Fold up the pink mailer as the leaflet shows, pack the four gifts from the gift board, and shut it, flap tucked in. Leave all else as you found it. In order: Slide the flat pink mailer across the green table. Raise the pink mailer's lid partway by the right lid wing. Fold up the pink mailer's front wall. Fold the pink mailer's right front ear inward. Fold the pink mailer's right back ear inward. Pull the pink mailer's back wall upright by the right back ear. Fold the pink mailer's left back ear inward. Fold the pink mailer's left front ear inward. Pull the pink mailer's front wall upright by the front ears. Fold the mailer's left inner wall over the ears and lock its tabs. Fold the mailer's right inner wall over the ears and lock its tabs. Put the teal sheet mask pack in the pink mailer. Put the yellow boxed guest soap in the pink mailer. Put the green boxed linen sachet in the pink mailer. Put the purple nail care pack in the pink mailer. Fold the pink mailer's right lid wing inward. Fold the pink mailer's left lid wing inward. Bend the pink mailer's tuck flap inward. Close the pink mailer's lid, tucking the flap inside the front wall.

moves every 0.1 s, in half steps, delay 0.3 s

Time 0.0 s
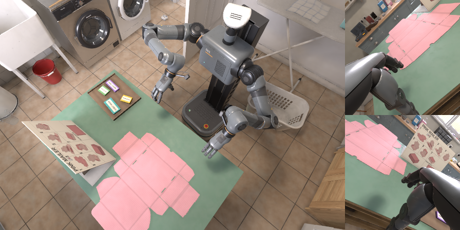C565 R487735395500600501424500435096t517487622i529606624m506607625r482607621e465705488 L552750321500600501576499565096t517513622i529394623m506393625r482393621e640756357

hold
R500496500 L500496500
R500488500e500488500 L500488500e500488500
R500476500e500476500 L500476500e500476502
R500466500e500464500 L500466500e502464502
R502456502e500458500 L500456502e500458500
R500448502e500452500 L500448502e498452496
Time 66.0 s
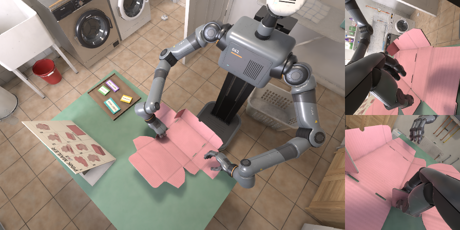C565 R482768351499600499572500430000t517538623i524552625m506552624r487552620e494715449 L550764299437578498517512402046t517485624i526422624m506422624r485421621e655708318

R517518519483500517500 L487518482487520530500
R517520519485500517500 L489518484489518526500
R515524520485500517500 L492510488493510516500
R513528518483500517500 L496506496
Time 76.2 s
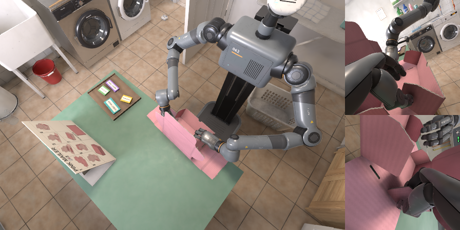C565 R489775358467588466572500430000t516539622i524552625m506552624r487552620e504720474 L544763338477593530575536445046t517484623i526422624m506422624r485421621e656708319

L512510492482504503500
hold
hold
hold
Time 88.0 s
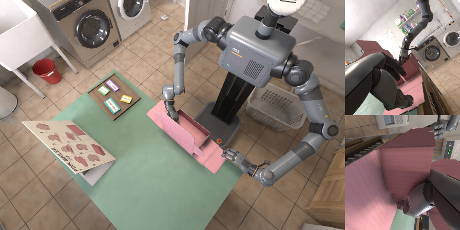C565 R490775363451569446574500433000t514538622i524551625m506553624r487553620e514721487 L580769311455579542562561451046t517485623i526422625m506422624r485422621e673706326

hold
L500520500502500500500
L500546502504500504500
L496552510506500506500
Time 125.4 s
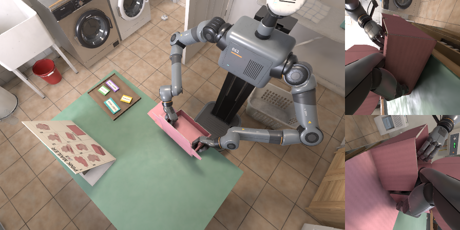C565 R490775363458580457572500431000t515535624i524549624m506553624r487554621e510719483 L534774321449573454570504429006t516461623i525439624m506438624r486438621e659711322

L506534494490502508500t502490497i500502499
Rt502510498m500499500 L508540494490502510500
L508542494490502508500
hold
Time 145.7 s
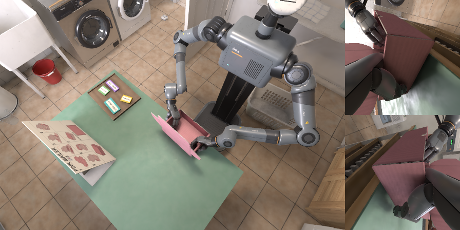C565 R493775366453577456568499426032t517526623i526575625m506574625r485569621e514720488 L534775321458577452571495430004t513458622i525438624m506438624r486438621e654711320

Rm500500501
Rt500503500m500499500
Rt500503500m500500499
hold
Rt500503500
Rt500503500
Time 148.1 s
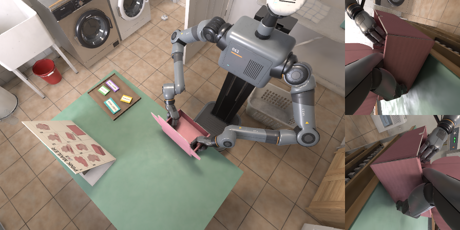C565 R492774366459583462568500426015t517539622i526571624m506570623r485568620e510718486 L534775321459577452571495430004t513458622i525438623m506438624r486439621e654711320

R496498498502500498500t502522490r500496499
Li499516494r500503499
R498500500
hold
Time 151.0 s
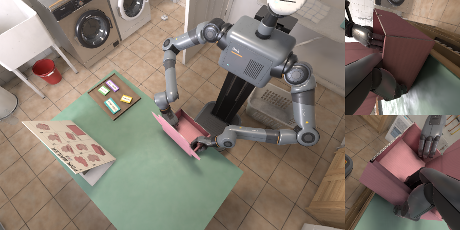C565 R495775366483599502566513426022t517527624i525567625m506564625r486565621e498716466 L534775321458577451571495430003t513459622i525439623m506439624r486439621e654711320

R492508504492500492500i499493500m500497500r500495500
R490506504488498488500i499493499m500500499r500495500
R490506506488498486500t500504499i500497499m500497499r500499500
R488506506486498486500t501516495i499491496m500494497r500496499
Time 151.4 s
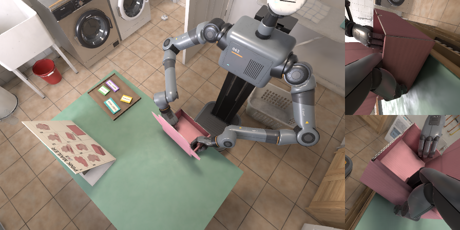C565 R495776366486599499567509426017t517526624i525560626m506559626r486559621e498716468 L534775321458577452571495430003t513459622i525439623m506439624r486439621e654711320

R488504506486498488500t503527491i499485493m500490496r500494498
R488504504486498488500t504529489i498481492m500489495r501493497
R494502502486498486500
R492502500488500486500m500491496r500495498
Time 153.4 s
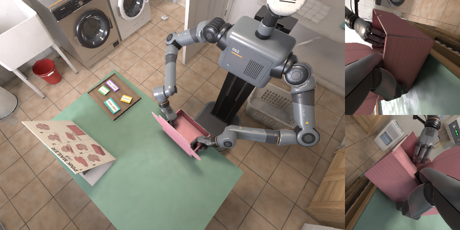C565 R493775367480595475569496428004t516535622i524555624m506557625r487557622e503716479 L534775321458577452571495430004t514459622i525438624m506438624r486439621e654711320

R492496502489502522500t502511496i499493497m500493496
R492500502493502516500 Lt504487495m500505498
Rt502510497i500494498
hold
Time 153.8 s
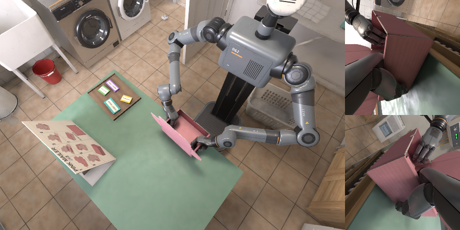C565 R493773366466588467568499427005t516535623i524555624m506557625r486558622e507717483 L534775321458577452571495430005t514459622i525437624m506438624r486439621e654711320

Lt503488496r500501500
hold
Le504518514
Le511538532
L506514496500500496500e511550544
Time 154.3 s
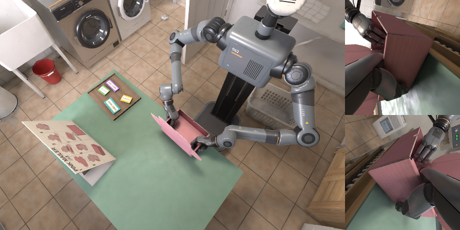C565 R493774366464587466568500427005t517534623i524555624m506557625r486558622e508718484 L534775321458577452571495430005t514459622i525437624m506438624r486438621e654711320

Le510554552
Le506556556
Le502556562
Le500544552
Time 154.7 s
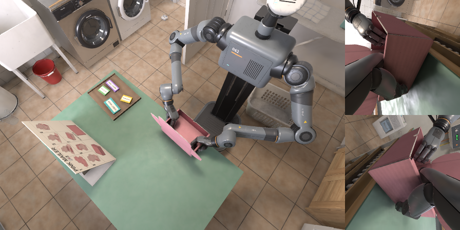C565 R493773366464587466568500427005t517534623i524555624m506557625r486558622e508717484 L534775321458577452571495430005t514459622i525437624m506438624r486438621e656720328

L506516496
hold
hold
Rt501509497i500495499m500492496 B502500497
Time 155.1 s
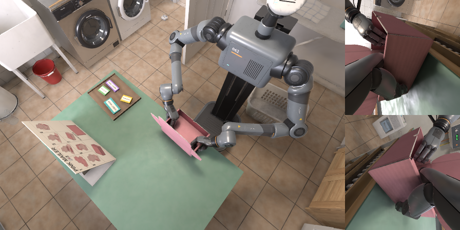C565 R493774366464587466568500427005t517534623i524555624m506557625r486558622e508717484 L534775321458577452571495430005t514459622i525437624m506438624r486438621e656728337

B508500485
Lt502488496r500502499 B517499467
R488502500 L498516494 B526499450
B532498442
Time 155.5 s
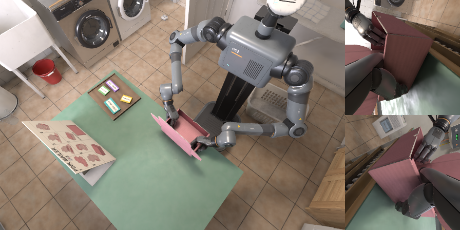C565 R492773367463587467567500426005t517534623i524555624m506557625r486558622e508717484 L532775322458577453570495429005t514459622i525437624m506438624r486438621e654728336

R488504502 L498516494500500496500 B534498439
B532498443
L508514496 B526499454
B517499470
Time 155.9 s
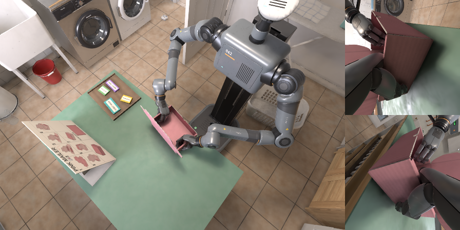C565 R473774378458587474554500416005t517534623i524555624m506556625r486558622e510717491 L505775327450577461557495418005t514458622i525437624m506438624r486438621e628728320

R498498502 L510514494 B507500488
hold
hold
L510514492
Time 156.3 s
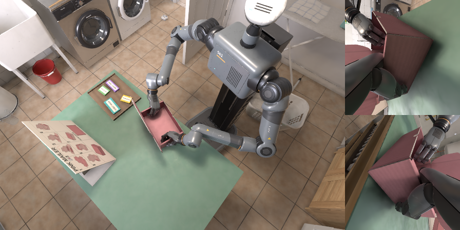C565 R463774386456587478545500411005t517534623i524555624m506556625r486558622e511717495 L490775332447578466548495413005t514458622i525437624m506438624r486438621e612728312

L506514492
hold
hold
R498500486500500500500i500496498m500491495r500494497 L500500486500500500500 B500500500
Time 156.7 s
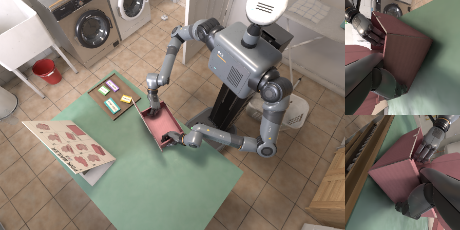C565 R464773386456587478545500411005t517534623i524555624m506556625r486558622e511717494 L491775331447577466549495413005t514458622i525436624m506437624r486438621e613728312

R495500470500498502500 L497500472
R492500452498496504500 L494502452500498500500t501489495r500501500
R492500438498496504500i500498499m500493496r500497498 L496504438
R492500426498494504500t501513496i500497499m500492496 L496502428500496500500
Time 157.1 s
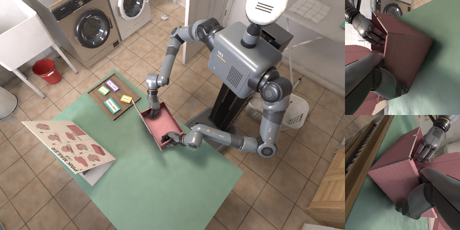C565 R463774381456587477547500412005t516533623i524554624m506555624r487556621e510719492 L490775328447577465549495413005t514459623i525437624m506438624r486438621e613727311

R489500418498494506500 L495502420
R489500414498494506500 L493502416500496500500
R491500414498494504500i500496499r500499499 L495502416
R495500418496494504500 L501502422500496500500
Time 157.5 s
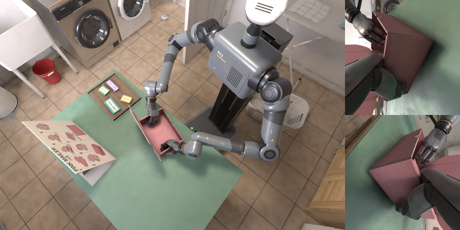C565 R461774368455585475550501413005t516533623i524554624m506555624r487556620e504724479 L490775314448577464551495414005t514459622i525437624m506438624r486438621e612722305

R504500426496494506500 L508502428
R510500434498494506500 L512502438500498500500
R512500444498496504500 L514502446500498500500
R509500458498496504500r500502501 L513502460500498500500
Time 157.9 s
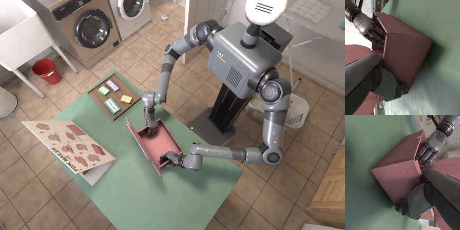C565 R460774350453584471554501416005t516533623i524554624m506554624r487556619e500727464 L490776297449578463553495415005t513459622i525438624m506438624r486438621e611715300

R507500472 L509502474
R504500486498498502500 L504502488
hold
R500498500498500502500 L500502500
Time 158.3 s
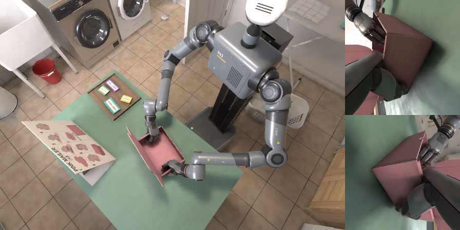C565 R462774340453583470556502417005t517533623i524554624m506554623r486557620e499728456 L492776288449577463554495416005t513459622i525438624m506438624r486439621e612712297

hold
hold
hold
hold
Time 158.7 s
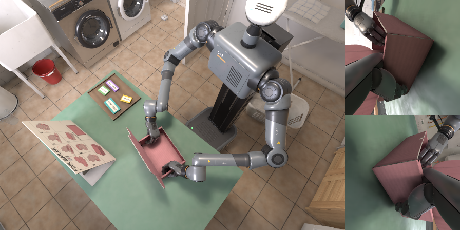C565 R462774340452582469556502417005t517533623i524554624m506554624r486557620e499728456 L492776287449578463554495416005t513459622i525438624m506438624r486439621e612712297

hold
R502498500e508506502
hold
R502500500498500502500
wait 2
R500500502492496506500t501512497m500494497 L500506500t502489497
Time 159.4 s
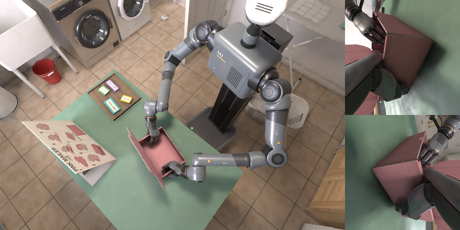C565 R462774340452582469556502417005t517533623i524554624m506554623r486557620e500729455 L492776287449578463554495416005t513459622i525438624m506438624r486439621e612712297

R500500502486496510500t500511497i500497499 L500510500t501490497i500506498m500504499
R502500502482496511500t500510497m500495497 L500512500t501491497
R500498502482494511500t499510497m500496498 L502514498
R500504502486496510500 L502516496i500505499
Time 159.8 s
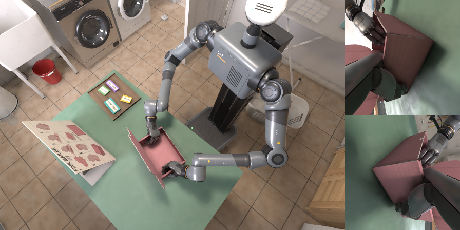C565 R462774340451580467557501418005t518532623i524554624m506554623r486557620e501729457 L492776288449577463554496416005t513460622i525438624m506438624r486438621e612712297

R498512502488498510500t499510497i500498499 L502518496t502492498
R496518502490498512500t498510497i500498500 L502520496
R496526504492496512500
R496534506490496512500t500511497i500496499m500499500
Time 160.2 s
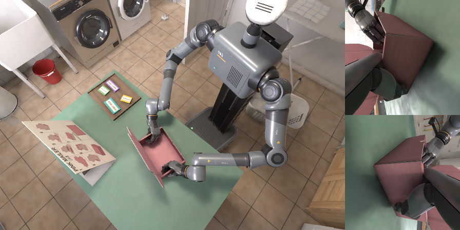C565 R462774340447574459558497418006t518532624i524554624m506553623r486557620e503730460 L492776288449577463554496416005t513460622i525438624m506438624r486438621e612712298

R494538506490496514500
R494540508
hold
L502518494498500498500
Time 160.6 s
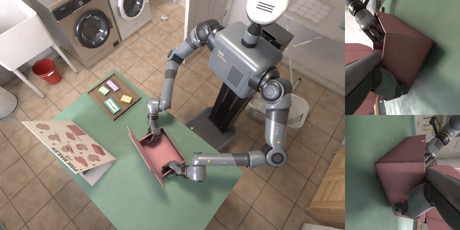C565 R462773340444571457557496418006t518531624i524553624m506553623r486557620e505731460 L492776288449577463555496416005t513460623i525438624m506438624r486438621e611712298

hold
hold
R494532508t500508498i500497499 Lt503489496i499507498
R494524508t500503500i500499500m500499500 L500520496500500498500t504480492i499512496m500507497r500502500
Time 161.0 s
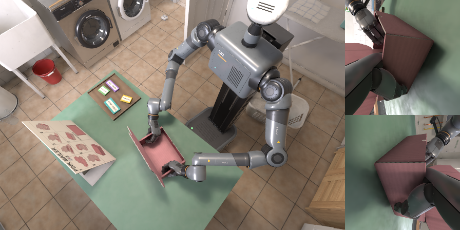C565 R461773340443571458557497418006t518531624i524553624m506554624r486557620e505731460 L492776288449577462555495417005t513460623i525438624m506438624r486438621e611712298

R494520506492496510500t500499500i500501500m500501500 Lt506474487i499516494m500510496r500503499
R494516506t500498500i500501500r500502500 Lt506474487
R496514506t500498500i500502500m500502500r500503500 L502518496498500496500r500504499
R498508508t500498500i500502500m500503500r500503500 Lr500503499
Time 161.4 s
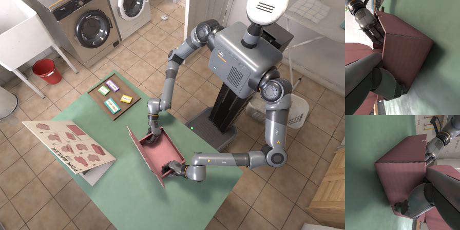C565 R461773340443570458557497418007t519531624i524554625m506554624r486557620e505731460 L492776288450578462555495417004t513459622i525438624m506438624r486438621e611712298

R506486514t500495500i501507500m500508500r499506500
R517458521t499490500i501515500m500512500r499510501
R527430523496498502500t499486500i501516500m500516501r499513501
R529418527498502498500t499484500i502521500m500517501r499516501e515498536
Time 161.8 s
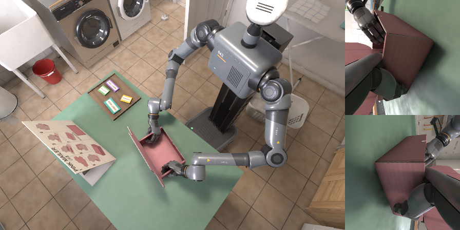C565 R462771341442569457558497418014t519528624i524557625m506558624r486561620e506732462 L492776288450578462555494417004t513458622i525438624m506438624r486439621e611712298

R517426537498514492500t499482500i502520500m500519501r498520500 L502518496
R501444546498524486500t499482500i502519500m500520500r498517501
R488466546499530480500i501513500m500515500r499514500
R477482545499532478500t500495499m500509499
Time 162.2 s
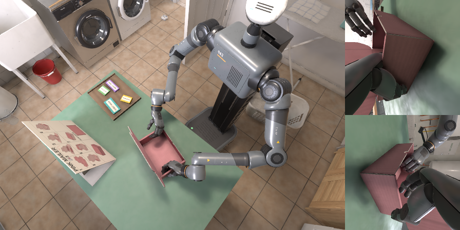C565 R468755348441569457555495417053t517510624i527581625m506579625r484580621e509731470 L492776288450578462555494417004t513459622i525438624m506438624r486439621e611712298

R473490543499532478500
R473494541499532480500
R469496539499532480500
R463498539499530480500
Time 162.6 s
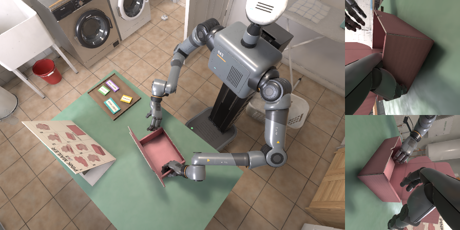C565 R465750359444577469533487407078t517499624i528593625m506594624r483594622e516733474 L492776288450578462555494417004t513459622i525438624m506439624r486439621e611712298

R453502538499530480500
R445506536499532480500e508508488
R437508534499532480500e499508482
R429510532499532480500e489504478
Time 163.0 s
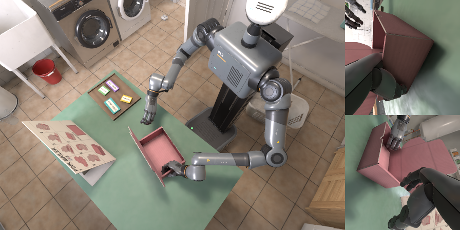C565 R457749369451585480509482402078t517499623i528594625m506594624r483594621e520735474 L492776288450578462555494417004t513459622i525438624m506439624r486439621e611712298

R425510532499530480500e481500479
R425510532499530480500
R425512532499532480500
R425512530499532480500
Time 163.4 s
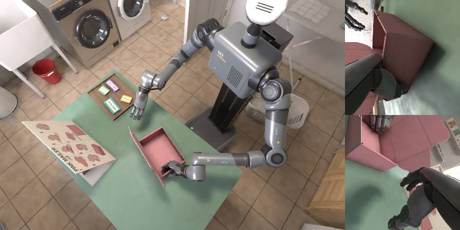C565 R443751377461591490483482403078t517499623i528594625m506594624r483594621e518736470 L492776288450578462555494417004t513459622i525438624m506439624r486439621e611712298

R425512530499530480500
R425512532499530480500
R425512532499530480500
R425512532499532480500
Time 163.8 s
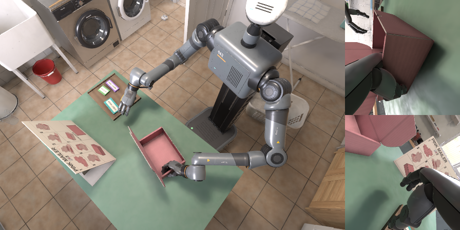C565 R427753385474597496458485410078t517499623i528594625m506594624r483594621e511734465 L492776288450578462555494417004t513459622i525438624m506439624r486439621e611712298

R425512532499532480500
R425510530499530480500 Lt507474488i499516494r500502500
R431510528499528482500
R443510524500524486500
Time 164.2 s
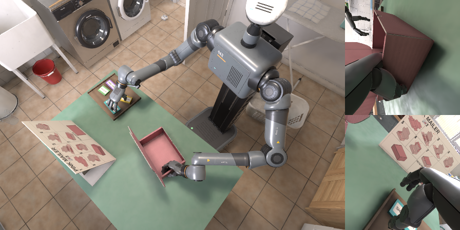C565 R411755393489599499436493423078t517499623i528594625m506594624r483594621e503730459 L492776288450578462555494417004t513459622i525438624m506439624r486439621e611712298

R466506513500514492500
hold
R498502498502500502500
hold
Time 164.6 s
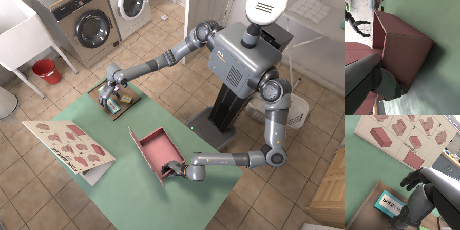C565 R400757399501600499424500435078t517499623i528594625m506594624r483594621e495725454 L492776288450578462555494417004t513459622i525439624m506439624r486439621e611712298

R498506496
R494528494
R492552494
R492562494
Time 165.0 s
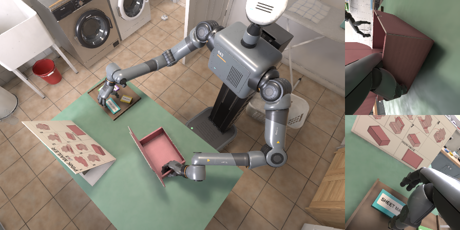C565 R400757399500600500424500435078t517499623i528594625m506594624r483594621e495725454 L492776288450578462555494417004t513459622i525439624m506439624r486439621e611712298

R492564494
R492562494
R492554496
R496532496
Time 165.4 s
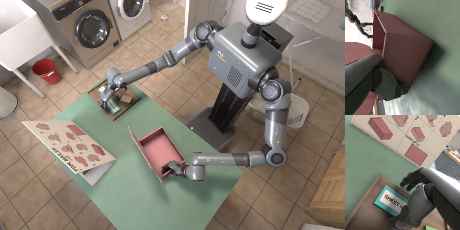C565 R398771398500600500424500435078t517499623i528594625m506594624r483594621e496726452 L492776288450578462555494417004t513459622i525439624m506439624r486439621e611712298

R500518498
Rm500502501 Lt508474488r500503499
hold
R500514500m500502502
